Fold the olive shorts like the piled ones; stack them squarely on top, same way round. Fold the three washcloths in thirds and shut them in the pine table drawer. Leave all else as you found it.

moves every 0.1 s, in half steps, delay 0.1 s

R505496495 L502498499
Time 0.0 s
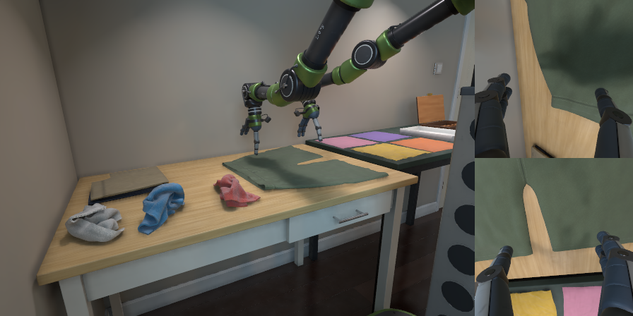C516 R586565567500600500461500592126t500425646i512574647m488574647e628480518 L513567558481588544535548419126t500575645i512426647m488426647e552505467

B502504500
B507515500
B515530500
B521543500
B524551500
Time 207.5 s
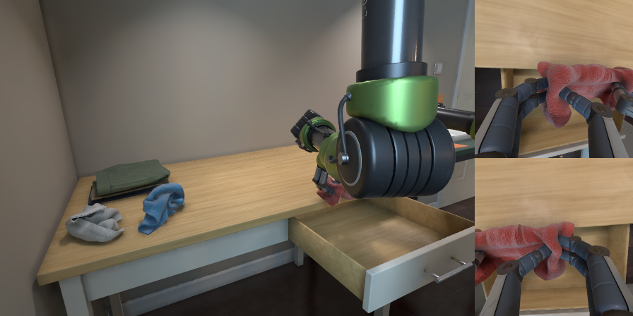C516 R602581452490597523591500541004t500490642i512511645m488511645e660525368 L571582438512594532591476535009t500514643i512487645m488490644e549526328

R534552453520504510500 L529550456526506505500
R530558459524504511500m500484493 L526556459527506508500i500516493
R525564463526502511500 L522562465528504510500
R521568470528502512500 L518566472528504510500
R514570479532502513500 L512570479530502511500
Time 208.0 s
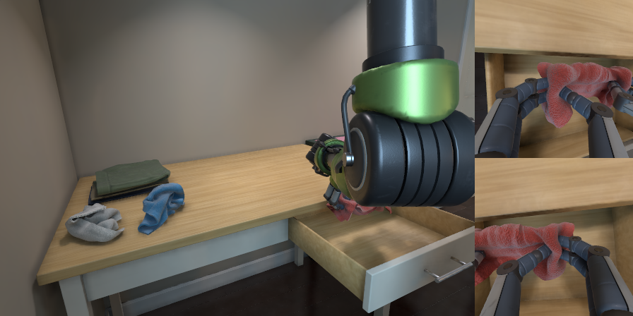C516 R607592444483591537592501540004t500490642i512511645m488511645e665520354 L576592431510588547593475527008t500514643i512487645m488490644e545524318

R510570488532502513500 L506572487532500513500
R504570499534500514500 L501572498534500514500
R499568512534500514500 L493570509533500515500
R493564525532500513500 L487564523531500515500
R488556536530502511500 L482558534529500514500
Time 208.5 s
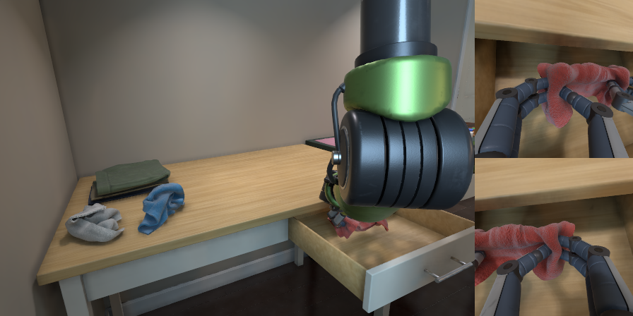C516 R607605445475579556592501540004t500490642i512512645m488511645e666519352 L577605431503576565595478522008t500514643i512487645m488490644e543524318

R483546547524502509500 L477548545526500511500
R481538553521502508500 L475540553520500510500
R479528554515500506500 L475528551515500506500
R480520550511500505500 L478520548511500505500
R482512541 L481512538
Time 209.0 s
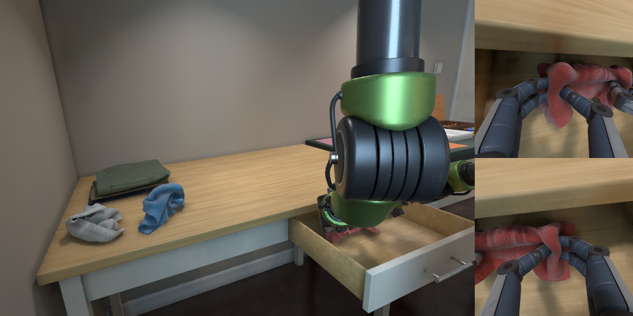C516 R603613454472570566592500539004t500490642i512511645m488511645e662523361 L572613441499567574596481520008t500514643i512487645m488490644e546526328

R487506532504500501500 L486506529
L491502518
R497500510502500501500 L495500509502500501500
hold
hold
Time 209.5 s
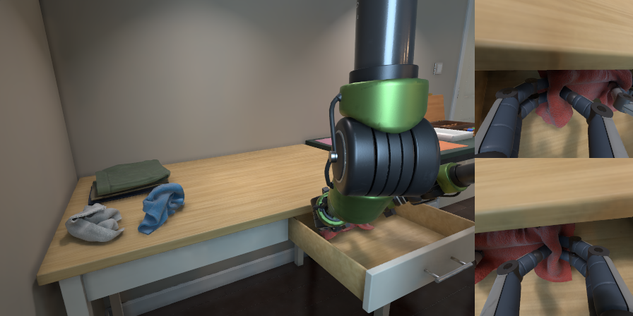C516 R601614459471568567592500539004t500490642i512511645m488511645e661524364 L571614445498566575596481519008t500514643i512487644m488490643e547527332

hold
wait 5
R502498501 L497498497
R504498501t500516492i500487494m500487494 L495498495t500481491i500513495m500510496
R508496502t500503499i500498499m500498499 L493498494t500494497i500503499m500499500
R508496500t500493502i500506501m500506501 L492498492t500505501i500494501m500491502
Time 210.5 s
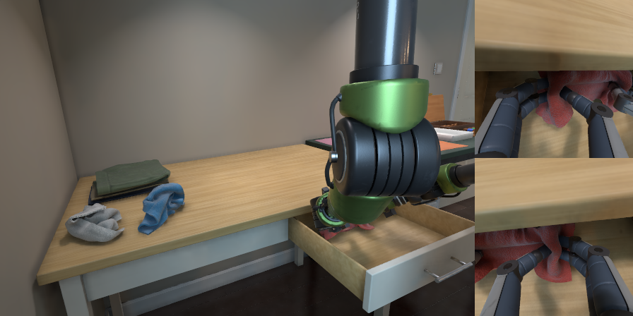C516 R602614459471568567592500540005t500489643i512511645m488511645e660524364 L570614445498565576596481519009t500515644i512487645m488490644e547527332

R510494501t500485503i500514502m500514502 L492496492t500512502i500488502m500485503
R509496498t500490503i500509502m500510502 L493496490t500509502i500491502m500489503
R509496498t500485501i500513501m500514501 L494496492t500514501i500487501m500486502
R509496498t500496500i500504500m500504500 L494496492t500505500i500495500m500495500
R511496499t500492500i500508500m500508500 L496496493t500507500i500493500m500493500
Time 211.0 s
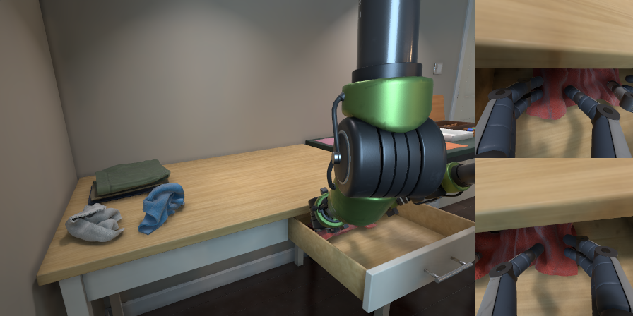C516 R604613459471568567592500539037t500472646i512526647m488526647e660524363 L569613443498566575596481519040t500529646i512472647m488473647e547527330

R511496499t500498500i500503500m500503500 L496496493t500502500i500497500m500497500
R509496498t500493500i500508500m500508500 L494496492t500505500i500494500m500494500
R509496498 L494496492t500504500
R510492494498500499500 L497492489498500499500
R511488489495500496500 L500488484496500499500
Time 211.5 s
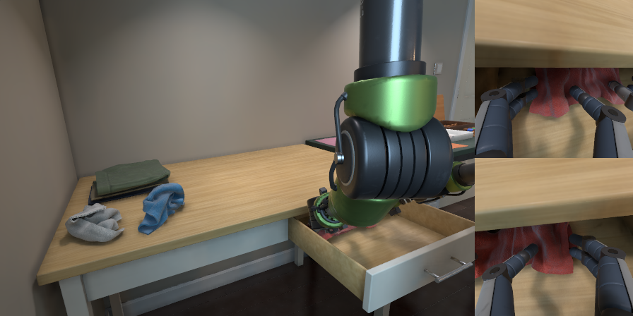C516 R605612459471568567592500539050t500466646i512533647m488533647e659524362 L568613442498566575596481519051t500534646i512466647m488467647e547526329

R514482479491500495500 L505480474490500497500
R516474471489500495500 L509474467489500495500
R520470466487500494500 L511470461487500494500
R521468462485500494500 L511468460485500494500
R520468464485500494500 L511468460485500494500
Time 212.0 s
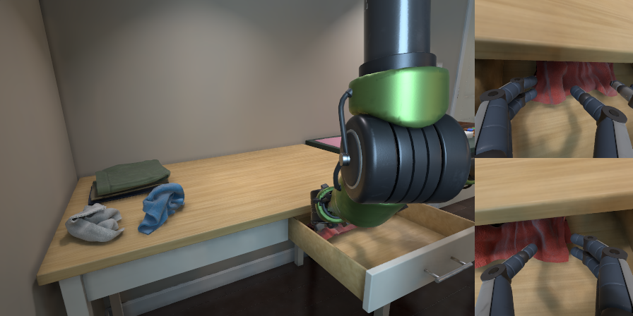C516 R609607453474574561592500540052t500465646i512534647m488534647e660521356 L569607435500572570596479521052t500535646i512466647m488466647e547525321

R520470464485500494500 L513468462485500494500
R517474469487500494500 L509474467487500494500
R515478475491500495500 L509478474491500495500
L505486483
R505492491496500499500 L503492490496500499500
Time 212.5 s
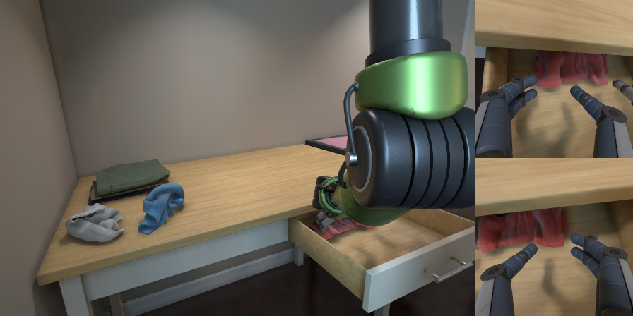C516 R612603448476579556592500540052t500465646i512534647m488534647e660519350 L571603430503576565595478522052t500535646i512466647m488466647e545523315

hold
hold
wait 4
R499500502
hold
hold
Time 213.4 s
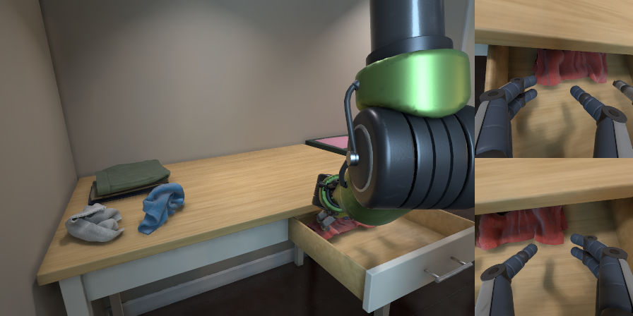C516 R612603447476580555592500540052t500465646i512534647m488534647e660519350 L571603429503577564595478523052t500535646i512466647m488466647e545523315

R499500502
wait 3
R499502502504500501500 L499502502503500503500
R497506503508502502500 L498506506505498504500
R493512509513502504500 L499510512509498507500
R490514514517502505500 L498514516512496510500
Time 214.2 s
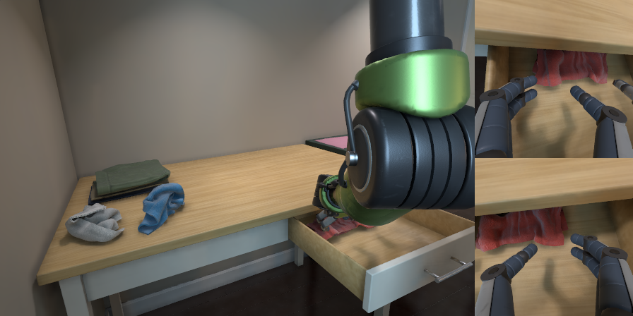C516 R612603448476578557592500539052t500465646i512534647m488534647e660519350 L571603430501576565595479523052t500535646i512466647m488466647e545523315

R486518519523502506500 L498516522517494513500
R481520522526504509500 L497520526520492516500
R477522523528504510500 L497520532522492517500
R477522525528504510500 L497520532520492518500
R474522526529504508500 L499518533520492518500
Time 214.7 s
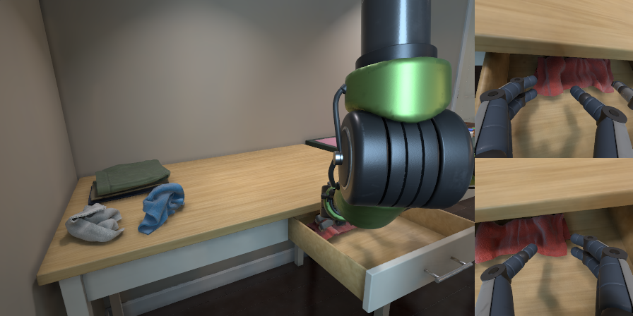C516 R608607452473567569593499537052t500465646i512534647m488534647e663520354 L570607435492567574596484524052t500535646i512466647m488466647e543524320

R474522526527504508500 L499518533518492516500
R474522526521502506500 L499518533515494513500
R474522526513502504500 L497518532
R474522526 L497520532
R475524524 L497522532
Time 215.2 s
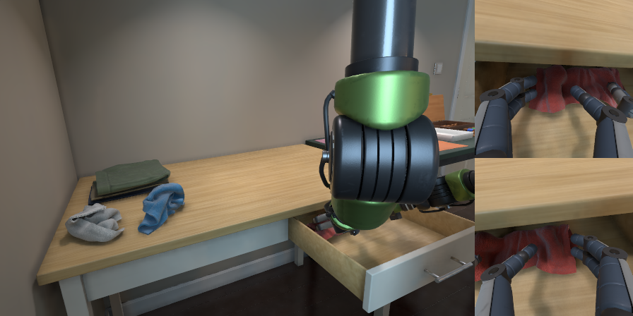C516 R603611458472555579594497535052t500465646i512534647m488534647e663523363 L570610442484559579596490527052t500535646i512466647m488466647e543526328

R478524521 L499522527
R483522516 L498522522
R489520511 L498518514
R494516507 L497516510
R496510505
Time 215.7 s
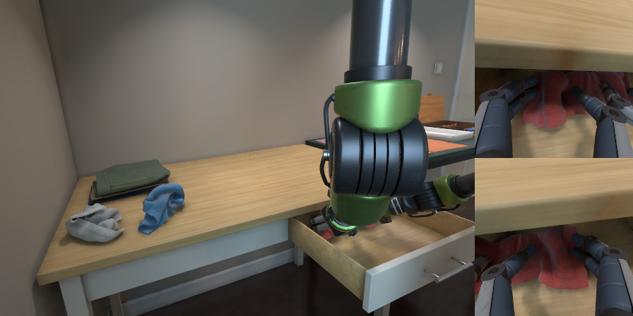C516 R599615462472554579594497535052t500465646i512534647m488534647e661525369 L569614446483558580596490527052t500535646i512466647m488466647e545527334

hold
hold
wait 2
R502500499
R506500502 L499500498
R512500503 L495500496
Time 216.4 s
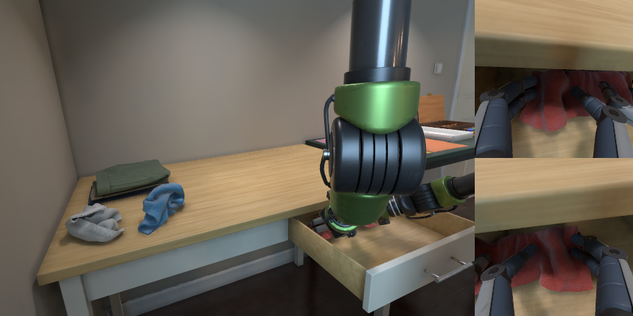C516 R599616462472554579594497535052t500465646i512534647m488534647e660525370 L569615447483558580596490527052t500535646i512466647m488466647e546527335

R517500505 L493500496
R519498507 L491500495
R521498508 L491500495
R521498508 L491500495
R521500508 L491498495
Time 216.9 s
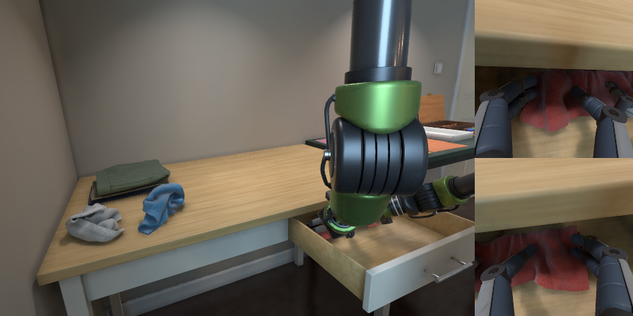C516 R602616463472554579594497535052t500465646i512534647m488534647e659525369 L567615446483558580596490527052t500535646i512466647m488466647e546527334

R517500505 L493498496
R513500504 L493498496
hold
hold
R502500501
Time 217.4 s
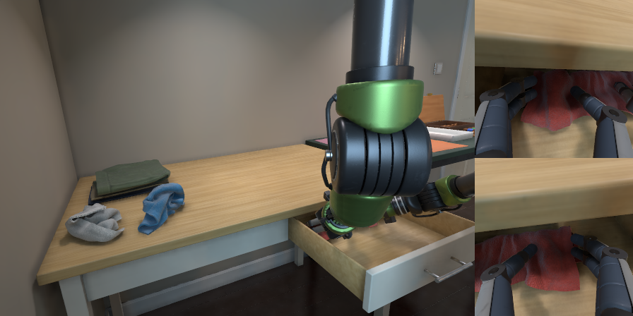C516 R605616464472554579594497535052t500465646i512534647m488534647e657525368 L566615446483558580596490527052t500535646i512466647m488466647e546527333

hold
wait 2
R500502500 L501502498
R500506500 L501504498
R500508500 L500506500
R500508500 L500506500
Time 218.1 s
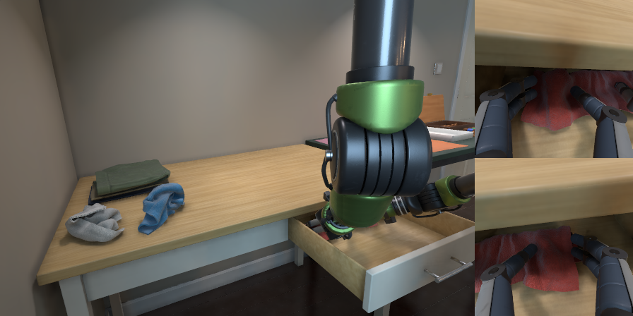C516 R605617465472555579594497535052t500465646i512534647m488534647e657526369 L566616446483558580596490527052t500535646i512466647m488466647e546527334

R500506500
hold
R501502498 Lm500499500
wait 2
R502502499 L500502500
R504504501
R508504502 L499504498
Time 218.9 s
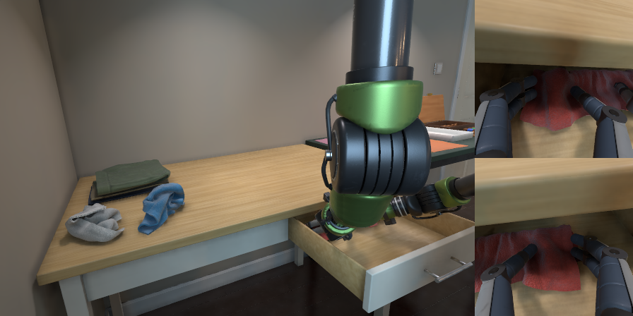C516 R605618465472554579594497535052t500465646i512534647m488534647e657526370 L566616446483558580596491527052t500535646i512466647m488466647e546527334

R511504505 L497502497
R515502506 L495502496
R517502507
R517500507 Lm500498500
R515500504m500502501
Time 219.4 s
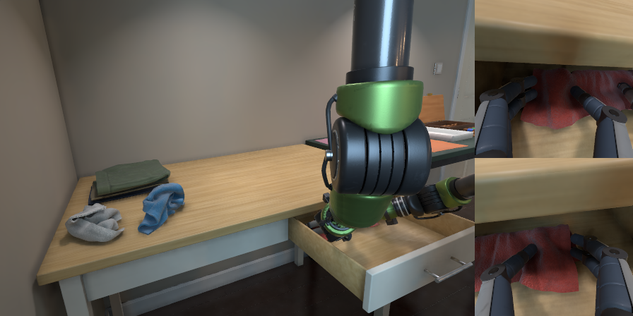C516 R608619466472554579594497535051t500465646i512534647m488533646e655526370 L565617445483558580596491527051t500535646i512466647m488467647e546527334

Rm500503501 L499500498
R506500502
Rm500503500
Lm500497500
Rm500503500
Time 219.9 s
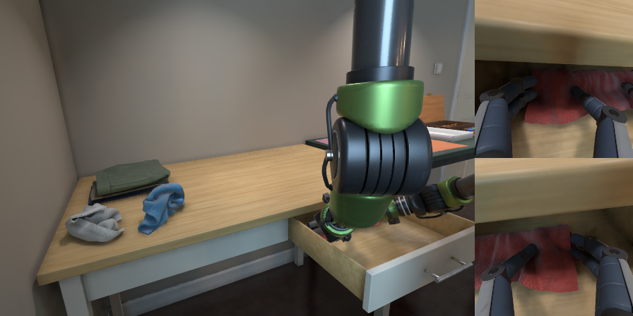C516 R609619466472554579594497535052t500465646i512534647m488534646e654526370 L565617445483558580596491527052t500535646i512466647m488466646e546527334

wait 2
R501496496 L501496498
R502490494 L502490494
R505480489t500500499 L503482488
R504472485 L506472485m500498501
R506464477498498499500t500500499m500499500 L508466479498500499500
R506458471494498498500t500500501 L511458476496500499500m500501500
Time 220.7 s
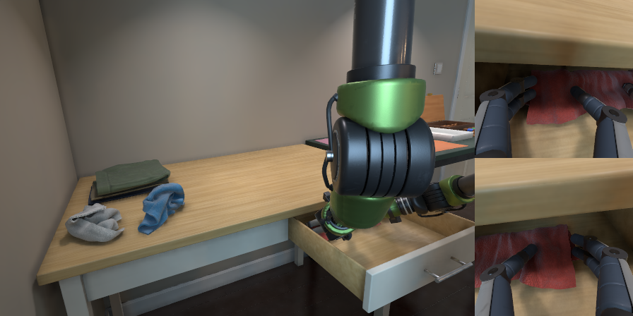C516 R610616465472555579594497535053t500465645i512534647m488536647e655525365 L566614444483558579596490527053t500535646i512466647m488464647e545527330

R505454466488498497500t500500501m500498500 L512456472493500496500m500502500
R504454464485498496500 L512456470489502495500
R503454461481498495500 L513458468486502492500
R503456459479496494500 L512460470484502491500m500501500
R501458459479496494500 L513464468484500491500
